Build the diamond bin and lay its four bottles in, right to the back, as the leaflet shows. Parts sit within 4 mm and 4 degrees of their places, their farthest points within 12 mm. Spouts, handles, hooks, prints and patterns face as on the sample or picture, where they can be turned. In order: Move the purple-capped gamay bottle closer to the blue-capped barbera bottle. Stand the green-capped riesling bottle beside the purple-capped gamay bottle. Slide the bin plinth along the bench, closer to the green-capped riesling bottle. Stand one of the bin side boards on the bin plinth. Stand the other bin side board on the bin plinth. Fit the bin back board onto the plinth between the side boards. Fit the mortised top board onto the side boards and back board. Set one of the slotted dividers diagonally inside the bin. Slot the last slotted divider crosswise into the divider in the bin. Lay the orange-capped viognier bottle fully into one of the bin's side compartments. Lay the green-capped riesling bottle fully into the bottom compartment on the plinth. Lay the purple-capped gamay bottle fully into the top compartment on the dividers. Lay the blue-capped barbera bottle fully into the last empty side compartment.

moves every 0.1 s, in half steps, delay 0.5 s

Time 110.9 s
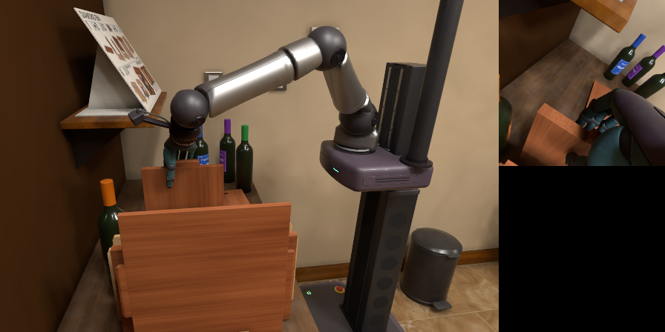C522 R453585438485599498475499597031t515524624i521570626m504570625r488571622l472572609e545506452

R504520503
hold
hold
R501498502t500505500i500494499m500496500r500494500l500495500
hold
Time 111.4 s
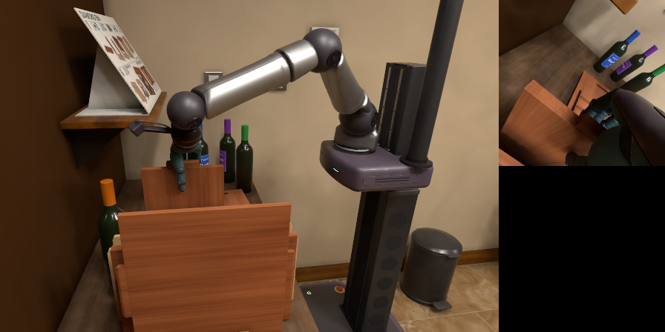C522 R459589439500600500475500597031t515524624i521570626m504570625r488571622l472572609e543508452

Rt500505500i500494500m500496501r500494499l500495500
Rt500504500i500496500m500496500r500494499l500494500
Rt500504500i500496500m500495500r500494500l500494500
Rt500504500i500495500m500495500l500494500
Rt500504500i501500500m500495500r500495500l501494500
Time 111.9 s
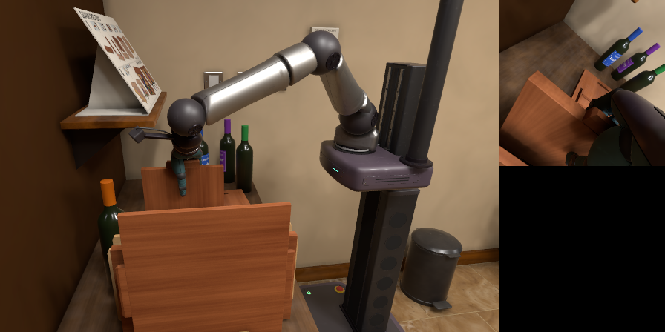C522 R459591439501600500475500597030t515525624i521569626m504569625r488570622l472571609e543509452

Rt500504500i500502500m500495500r500495500l501494500
Rt500499500m500495500r500495500l500494500
Rt500501500i500499500m500499500r500499500l500498500
Rt502519493i500490497m500497498r500497499l500501500
Rt504537483i499481493m500493496r500496498
